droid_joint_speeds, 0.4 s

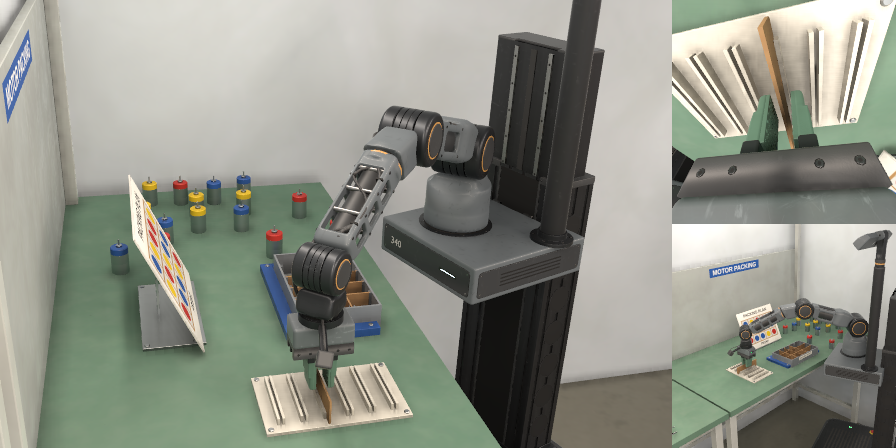R joints -29 64 53 0 63 -43, 594 299 46, 0 0 -100, 95 -31 0, 18. Torso joints 487. Base. Camera 1177 1202 770, -51 -76 -40, -84 54 3

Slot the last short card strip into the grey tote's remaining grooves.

[0.00, 0.00, -0.01, 0.00, 0.00, 0.02, 1.00, 0.000, 0.000, 0.000, 0.000]
